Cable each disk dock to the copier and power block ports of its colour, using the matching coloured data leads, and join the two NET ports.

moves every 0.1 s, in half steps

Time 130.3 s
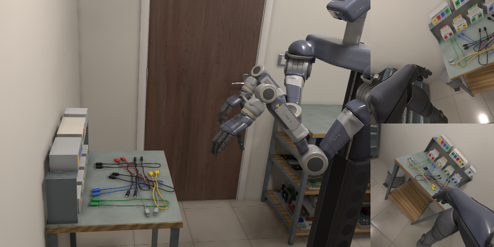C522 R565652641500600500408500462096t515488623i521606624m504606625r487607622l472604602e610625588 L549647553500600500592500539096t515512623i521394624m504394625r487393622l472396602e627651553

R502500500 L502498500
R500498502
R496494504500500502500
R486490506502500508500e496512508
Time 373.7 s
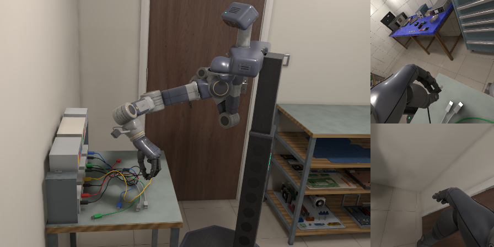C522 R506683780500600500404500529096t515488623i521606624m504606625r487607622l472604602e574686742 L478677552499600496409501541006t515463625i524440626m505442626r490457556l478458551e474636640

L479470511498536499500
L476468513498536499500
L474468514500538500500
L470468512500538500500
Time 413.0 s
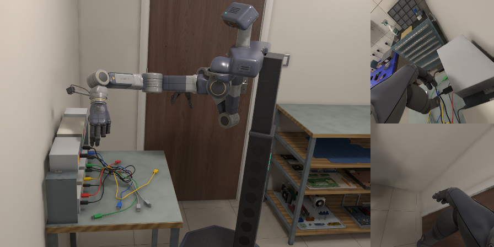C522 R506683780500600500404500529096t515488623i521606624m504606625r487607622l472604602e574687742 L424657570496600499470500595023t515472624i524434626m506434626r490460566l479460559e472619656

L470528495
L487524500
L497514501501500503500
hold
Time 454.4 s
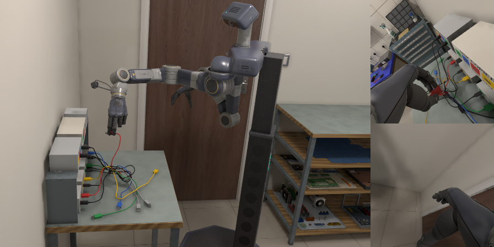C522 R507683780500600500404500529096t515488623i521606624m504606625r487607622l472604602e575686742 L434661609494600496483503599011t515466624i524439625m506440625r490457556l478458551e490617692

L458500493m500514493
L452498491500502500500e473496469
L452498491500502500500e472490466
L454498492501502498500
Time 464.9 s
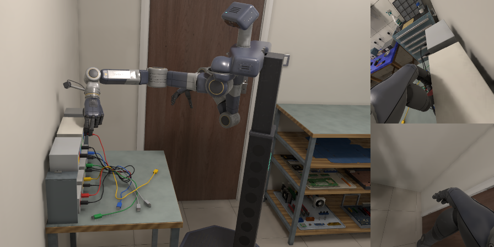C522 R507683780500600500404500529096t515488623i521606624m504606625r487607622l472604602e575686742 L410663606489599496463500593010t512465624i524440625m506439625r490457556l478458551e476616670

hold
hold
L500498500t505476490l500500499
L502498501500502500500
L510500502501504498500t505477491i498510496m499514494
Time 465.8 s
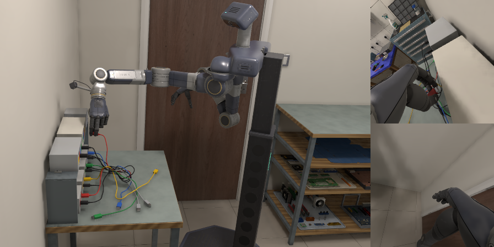C522 R506683780500600500404500529096t515488623i521606624m504606625r487607622l472604602e575686742 L417663608491600498470500596010t513465624i523440625m506440625r490457556l478458551e479617677

L536500507502512494500
L531500507500510494500
L526500505500506496500
L516500502501504498500
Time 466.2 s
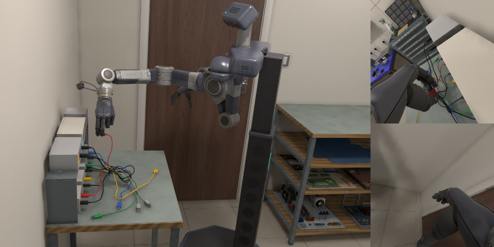C522 R506683780500600500404500529096t515488623i521606624m504606625r487607622l472604602e574686742 L422663609495600499477500597010t513465624i523440625m506440625r490457556l478458551e483616683

hold
hold
hold
L507500505t503480493i499509497m499512495
L513504511t502481493i499508497m500511495
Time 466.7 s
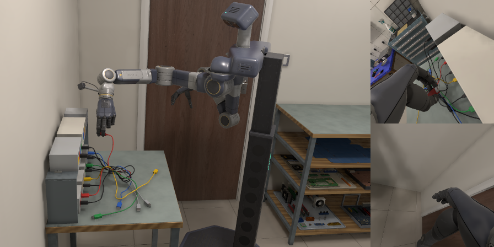C522 R506683780500600500404500529096t515488623i521606624m504606625r487607622l472604602e575686742 L423664609495600499477500597010t513465624i523440625m506440625r490457556l478458551e484617684

L518506515500508500500t502482494i499507498
L522508521500518500500t502483494m500510496
L526510527500528500500e537498544
L531514531500534500500t502483494i499506498
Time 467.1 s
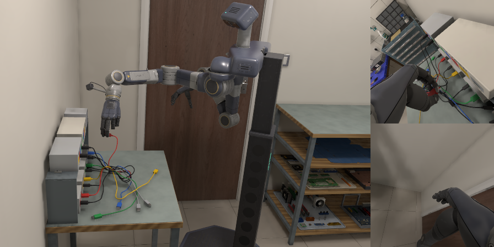C522 R506683780500600500404500529096t515488623i521606624m504606625r487607622l472604602e575686742 L429666615495600500494500600011t513465624i524439625m506439626r490457556l478458551e490617691

L534516534500534500500
L536520535500534500500t502484495
L534524534500536500500
L534526534498536499500e549496535
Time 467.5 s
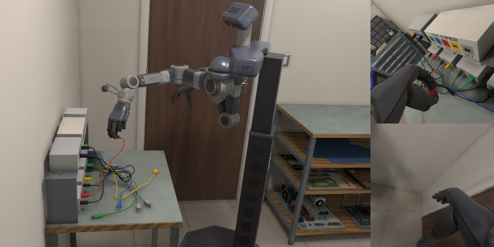C522 R507683780500600500404500529096t515488623i521606624m504606625r487607622l472604602e574686742 L436671623495600501521500598011t513466624i524440625m506439626r490457556l478458551e501618701

L533530533498534499500e548490532
L531532533500534500500e543494527
L528536529501534498500e534496519
L526540527501536498500
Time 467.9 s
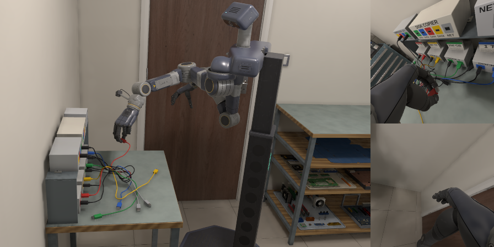C522 R507683780500600500404500529096t515488623i521606624m504606625r487607622l472604602e575686742 L442679630496600502546500589011t513466624i524440625m506439626r490457556l478458551e510616707

L523542525500536500500
L521544523500534500500
L520546520500536500500
L518548520500536500500
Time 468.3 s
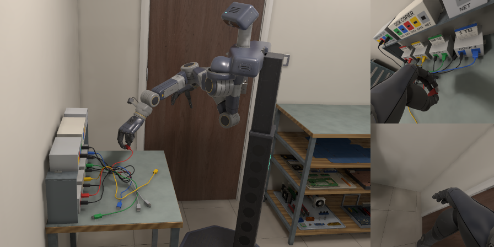C522 R507683780500600500404500529096t515488623i521606624m504606625r487607622l472604602e575686742 L447689636497600502569500573011t513466624i524440625m506439626r490457556l478458551e515617709

L517548517500536500500e516544502
L515548516500536500500e522560499
L513550516500534500500e524574492
L512550513500534500500e526580486
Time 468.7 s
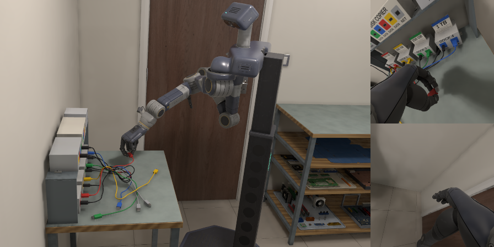C522 R506683780500600500404500529096t515488623i521606624m504606625r487607622l472604602e574686742 L450701639498600503586500552011t513466624i524440625m506439626r490457556l478458551e520630709

L509548510500534500500e525580479
L507544505500532500500e522572476
L504536501502518501500e513548481
L502530501e506524489
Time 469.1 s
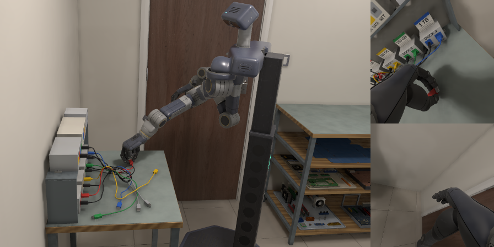C522 R507683780500600500404500529096t515488623i521606624m504606625r487607622l472604602e574686742 L451710641499600503594500535011t513466624i524440625m506439626r490457556l478458551e525645704

L502524501e504512495
L502516501e503508497
L503508499e500502500
hold
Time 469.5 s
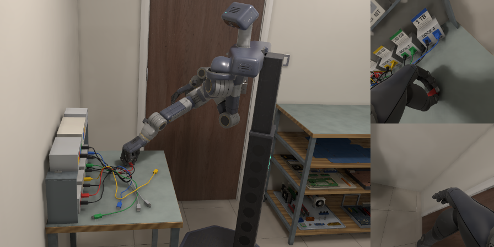C522 R507683780500600500404500529096t515488623i521606624m504606625r487607622l472604602e574686742 L451713641498600503594501535011t513466624i524440625m506440625r490457556l478458551e526647703

L503502497500500500500
hold
Lt501488496i499504499m499507497
L498500499t500496499i500501500m500503499
L497498501t500501500i500499500m500499500
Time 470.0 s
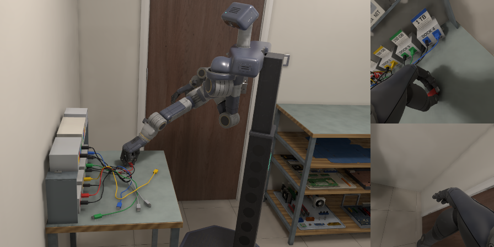C522 R507683780500600500404500529096t515488623i521606624m504606625r487607622l472604602e574686742 L450713641498600503594501535012t513467624i524439625m506439625r490457556l478458551e526647704

L497498501t500502500i500498500m500498500
L501498498t500503500i500497500m500497500
L503498492500504500500t500504500i500496500m500496500
L505500487500510500500t501504500m500496500r500501502l501502503
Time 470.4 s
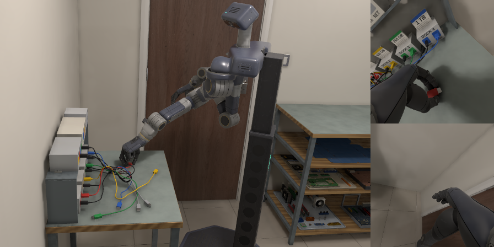C522 R506683780500600500404500529096t515488623i521606624m504606625r487607622l472604602e574686742 L450713640499600503594500533020t513470624i524435625m506435625r490457556l478458551e525647703

L506500483500510500500r500502506l500501503
L507498486500510500500t502502500m500499500r500501505l501502506
L505500491r500501503l500501503
L501502496r500500502l501502503
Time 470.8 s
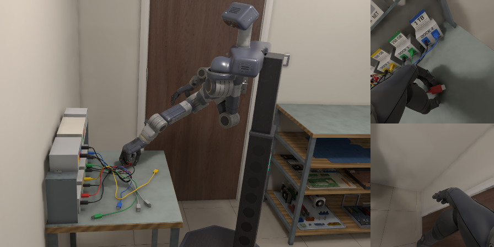C522 R506683780500600500404500529096t515488623i521606624m504606625r487607622l472604602e574686742 L451713638499600503596500528024t515473624i524434625m506433625r490459562l478460556e526652700

Lr500500502l501501503
Li500499500r500500502
Lr500500502
Lr500500502l500500501
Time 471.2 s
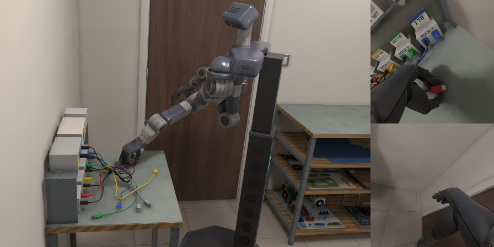C522 R507683780500600500404500529096t515488623i521606624m504606625r487607622l472604602e574686742 L451713638499600503596500528024t515473624i524434625m506434625r490459564l479461559e525652700

Ll500500501
L502500501497502501500r500501501
L501498503490508505500r500501501
L500496506483514506500
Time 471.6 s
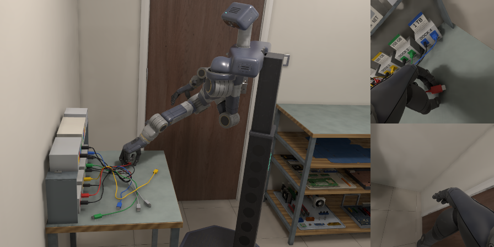C522 R506683780500600500404500529096t515488623i521606624m504606625r487607622l472604602e574686742 L451713639497600497597504523025t515473624i524433625m506434625r490460566l479461559e528653700

L499494508478516507500
L499494508478516507500
L502496507478516507500
L502498505481516506500
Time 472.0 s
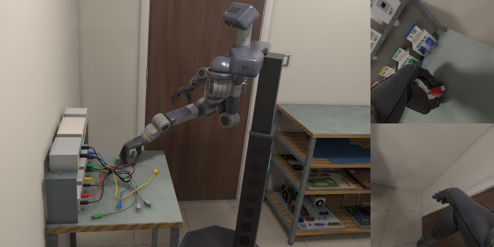C522 R507683780500600500404500529096t515488623i521606624m504606625r487607622l472604602e574686742 L451712640491598481599511510025t515473624i524433625m506434625r490460566l479461559e538657700

hold
L501500498497502501500
hold
hold
Lt500495500i500504500m500505500
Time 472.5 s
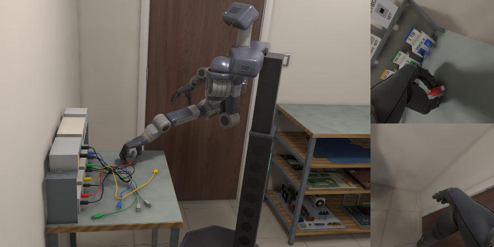C522 R506683780500600500404500529096t515488623i521606624m504606625r487607622l472604602e574686742 L450712640489597479599513507025t515473624i524433625m506434625r490460566l479461559e541658699

hold
Lt500495500i500504500m500505500
Lt500496500i500504500m500505500
Lt500498500i500504500m500503500
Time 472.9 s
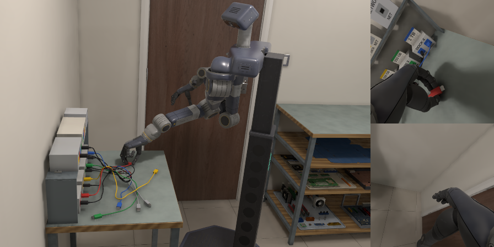C522 R507683780500600500404500529096t515488623i521606624m504606625r487607622l472604602e574686742 L450712640489597479599513507015t515469625i524438625m506438626r490460566l479461559e541658699

Lt500501500i500504500m500500499
Lt500496499i499500500m500503499
L503500499t501491498i499501499m500505498r500500498l500499498
Lt501489497i499502499r500500497l501500497
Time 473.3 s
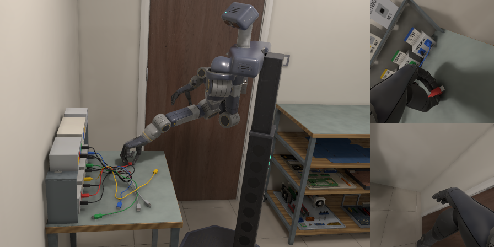C522 R506683780500600500404500529096t515488623i521606624m504606625r487607622l472604602e574686742 L450712640489597479599513507014t515469625i524439626m506439626r490460566l479461559e541658699

Li499504499
Lm500505498r500500497l501499497
Lr500500497l501500497
Lt500492498
